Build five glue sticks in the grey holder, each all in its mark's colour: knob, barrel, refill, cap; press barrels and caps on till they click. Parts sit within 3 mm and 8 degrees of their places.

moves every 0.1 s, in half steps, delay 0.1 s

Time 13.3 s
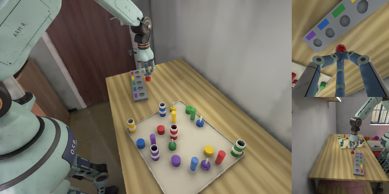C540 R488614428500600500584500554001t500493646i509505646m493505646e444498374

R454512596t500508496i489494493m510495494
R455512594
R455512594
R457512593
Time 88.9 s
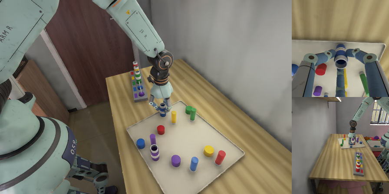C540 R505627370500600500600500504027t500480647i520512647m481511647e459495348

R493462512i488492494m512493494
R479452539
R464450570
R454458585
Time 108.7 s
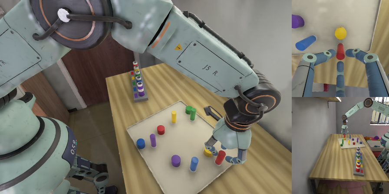C540 R548621307500600500600500495026t500479647i519511646m482511647e475513313

Rt500505500i496498500m504497500
Rt500505500i496498500m505498500
Rt500501499i500499500m501500499
Rt500505497i494496497m507496496
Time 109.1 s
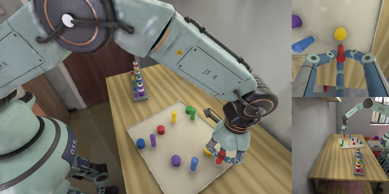C540 R548623307500600500600500495018t500484647i516509647m485509647e475514313

Rt500510495i487493493m513492492
R500496500t500513493i483491490m517490490
R500478500t500513494i484491491m516490491
R499456504
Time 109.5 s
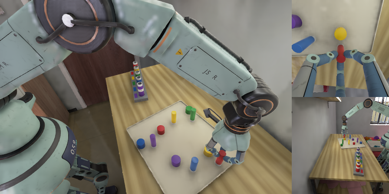C540 R549622307500600500600500495016t500485646i515509646m486508646e475513313

R491430518
R482414538t500512494
R468428563
R458454585
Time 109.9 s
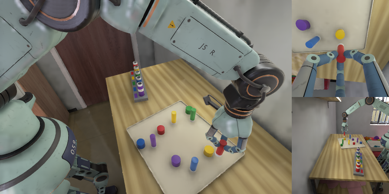C540 R547609311501600500600499495016t500485646i515509646m486508646e471504316

R455478594
R453488600
R453494600
R450494601
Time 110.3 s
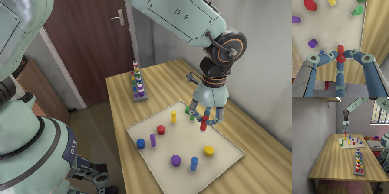C540 R537602331501600500600499495016t500485646i515509646m486508646e463493326

R451494599
R453494600
R450494601
R450494601
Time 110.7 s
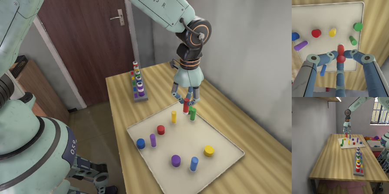C540 R527601351501600500600499495015t500485646i515509646m486508646e457488336

R453494598
R453496598
R451494599
R451494599
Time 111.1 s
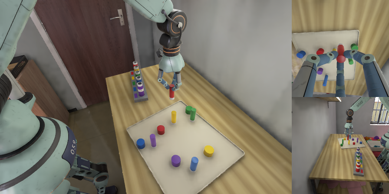C540 R515599375501600499600499495015t500485646i515509646m486508646e451485346

R451494599
R451494599501500503500
R451494599
R452496602
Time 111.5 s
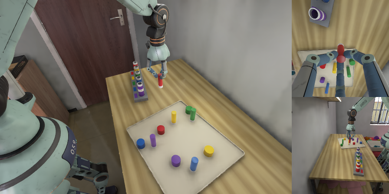C540 R504598397500600499600500495015t500485646i515509646m486508646e446486356

R450496601
R451494599
R451494599
R453496598
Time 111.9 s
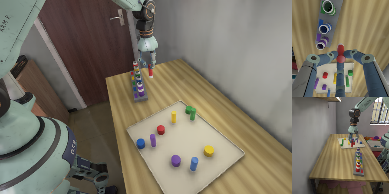C540 R493597420500600499600500495015t500485646i515509646m486508646e442489366

R451496599
R451494599
R451494599
R451496599
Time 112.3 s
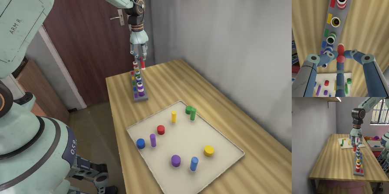C540 R482596441500600499600500495015t500485646i515509646m486508646e437496378

R452498597
R456500590
R467504567
R481508540
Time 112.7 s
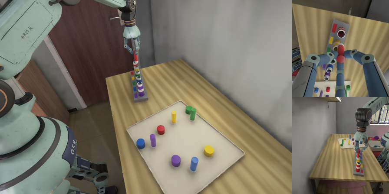C540 R472595463500600499600500495015t500485646i515509646m486508646e432508390

R491506520
R496502511
hold
hold
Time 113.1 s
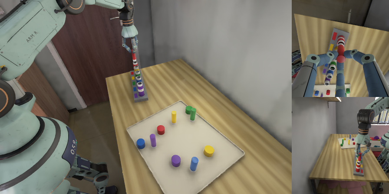C540 R469596469500600500600500495015t500485646i515509646m486508646e431513393

hold
hold
hold
R501504498
R501510496503500499500
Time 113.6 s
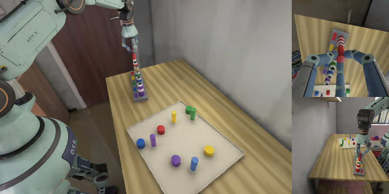C540 R469596469500600500600500495015t500485646i515509646m486508646e431513393

R501512498
R500510500
R500514500
R500514500
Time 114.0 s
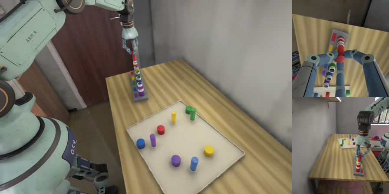C540 R469599468500600501600500495015t500485646i515509646m486508646e431512393

hold
hold
hold
R500518500
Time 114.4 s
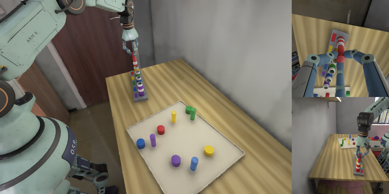C540 R469600468500600501600500495015t500485646i515509646m486508646e431513393

R500536500
R502546501
R502548501
R500542500
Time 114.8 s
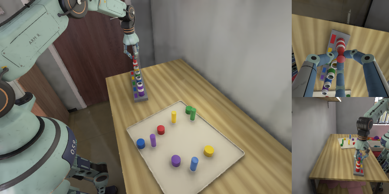C540 R469608468500600501600500495015t500485646i515509646m486508646e432516394

R500532500t500509496i488493493m512493494
R500516500t500503499i496498498m504498498
Rt500499500i501500500m499500500
Rt500497500i503502500m497501500
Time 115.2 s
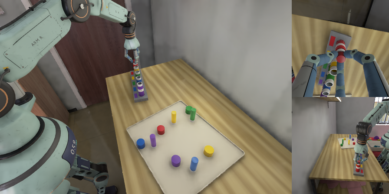C540 R469614468500600501600500495017t500485647i515509646m485508646e433520395

R500500500t500495500i504502500m496502500
Rt500491500i506504500m494504500
Rt500494500i504502500
Rm497502500
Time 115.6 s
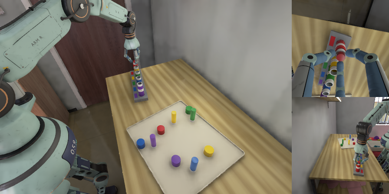C540 R469614468500600501600500495030t500477647i520512646m480511647e433520395

hold
hold
R503486491
R509472476
R522472446
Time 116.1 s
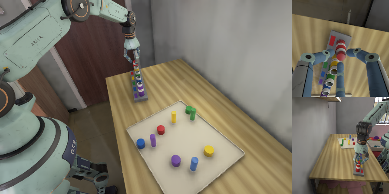C540 R469613468500600501600500495033t500476647i521512646m479512647e433518395

R534484419
R541496406
R541502404
R540504404497500501500
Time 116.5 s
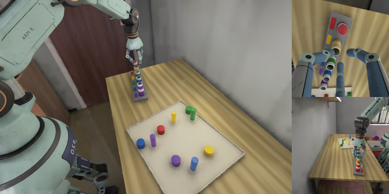C540 R476609452500600502600500495033t500476647i521512646m479512647e436505386

R540506402
R542506403
R542506403
R540506402
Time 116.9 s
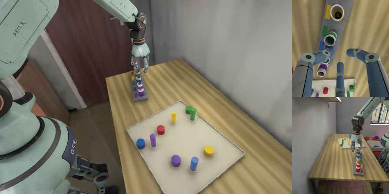C540 R485610431500600501600500495033t500476647i521512646m479512647e441497375

R540506402
R543506401
R541506404
R541504404
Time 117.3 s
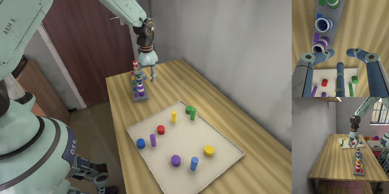C540 R494611409500600501600500496033t500476647i521512646m479512647e446492364

R540504402
R540506402498500499500
R542506403
R540506402
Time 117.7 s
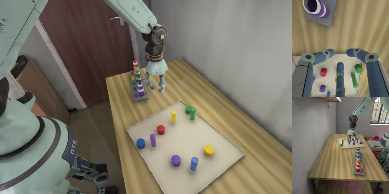C540 R503613387500600501600500495033t500476647i521512646m479512647e451489354

R540506402
R539508406
R537510411
R529512434
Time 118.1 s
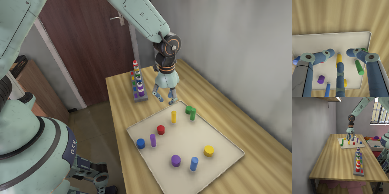C540 R512614366500600501600500496033t500476647i521512646m479512647e456489343

R518514457
R509510482
hold
R500500500
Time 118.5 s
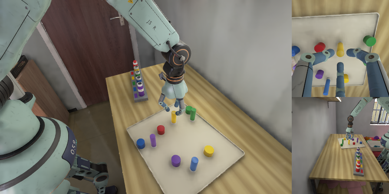C540 R517617356500600501600500496033t500476647i521512646m479512647e459491339

hold
R500502500
R500512500
R499524497t500505500i497498500m504498500
R501528498
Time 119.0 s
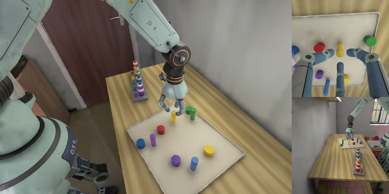C540 R517618356500600500600500496033t500476647i521512646m479512647e460492339

R500524500t500505500i497498500m504498500
R500514500t500505500i497498500m504497500
R500504500t500505500i497498500m504497500
R500500500t500505500i497498500m504497500
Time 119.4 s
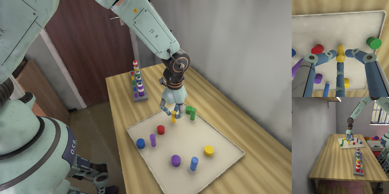C540 R516623356500600500600500496023t500482647i518510646m483510647e462495339

Rt500503500i496498500m505498500
Rt500503499i497498499m504498498
Rt500508496i491495495m510494494
R500498500t500512493i485492491m516491490
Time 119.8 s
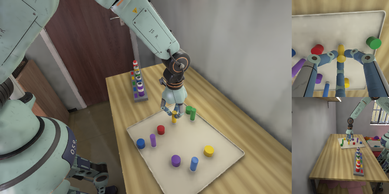C540 R516623356500600500600500496018t500485647i517509647m485509647e462495339

R498480506t500513493i484491491m516491490
R493460514t500512494
R480452544m515491491
R467454573
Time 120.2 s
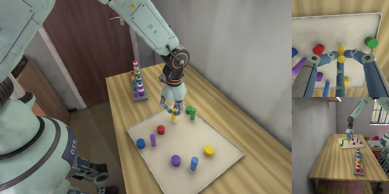C540 R516618357500600500600500496015t500486646i516509646m486508646e460492339

R459462589
R456468597
R457472599
R458474597
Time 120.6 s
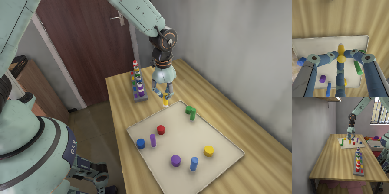C540 R507610375500600500600500495015t500486646i516509646m486508646e452486347

R456474597
R456474597
R455474599
R456474597
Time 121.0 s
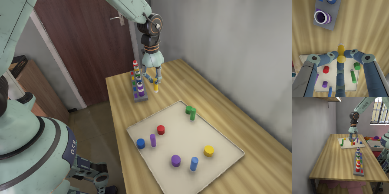C540 R498604397500600500600500495015t500486646i516509646m486508646e445485356

R457474595
R456474597
R456474597
R456474597
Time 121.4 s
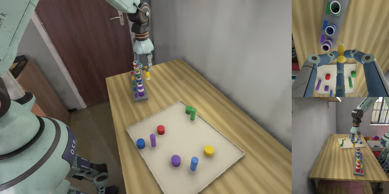C540 R488598418500600500600500495015t500486646i516509646m486508646e439486365

R456474597
R456476597
R459488596
R461502590
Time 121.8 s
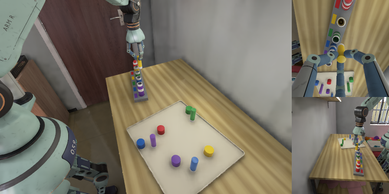C540 R478592439500600500600500495015t500486646i516509646m486508646e434491375

R472516560
R488524527
R497520509
R499510504
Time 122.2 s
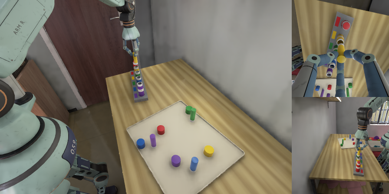C540 R472595453500600500600500495015t500486646i516509646m486508646e433498383

hold
hold
hold
hold
hold
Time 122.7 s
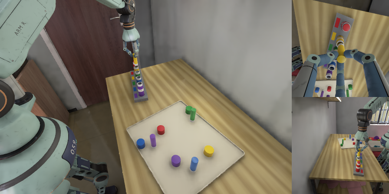C540 R472596453500600500600500495015t500486646i516509646m486508646e433499384

R499504497
R495510496502500501500
R497512497
R498512499
R500512500
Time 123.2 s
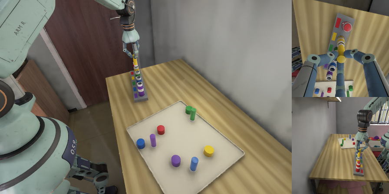C540 R471598453500600501600500495015t500486646i516509646m486508646e433499384

R500512500
R500508500
hold
Ri484492491
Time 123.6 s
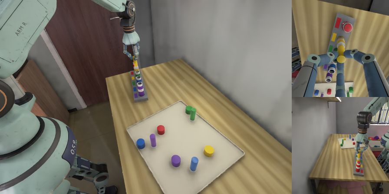C540 R471600453500600501600500495015t500486646i516509646m486508646e433500384

hold
R500502500
R500516500
R500534500
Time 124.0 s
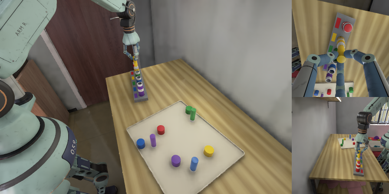C540 R471601453500600501600500495015t500486646i515509646m486508646e433500384

R500544500
R500548500
R500540500
R500532500t500508496i488494494m511493494
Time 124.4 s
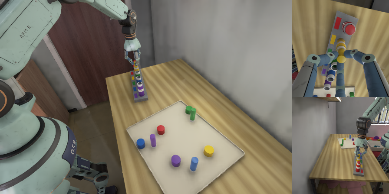C540 R471610453500600501600500495015t500486646i515509646m486508646e434504386

R500518500t500503499i496498498m504498498
Rt500499500i501500500m499501500
Rt500497500i503501500m498502500
Rt500495500i504502500m496502500
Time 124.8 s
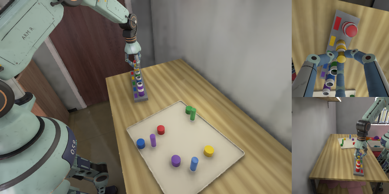C540 R471614453500600501600500495019t500485647i517510646m485509647e435506387

Rt500490500i507504500m494504500
Rt500493500i504503500m495503500
Ri501501500
hold
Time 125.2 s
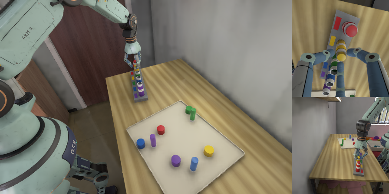C540 R471614453500600501600500495033t500476646i522513646m479512646e435506387

hold
R508484490
R517470476
R536474449
R553488424
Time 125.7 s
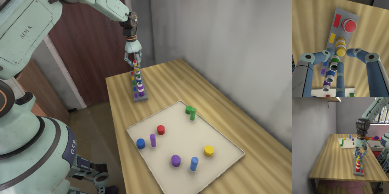C540 R472611451500600501600500496033t500476646i521512646m479512646e435504385

R562496412
R563502410
R563506408
R563506408498500499500
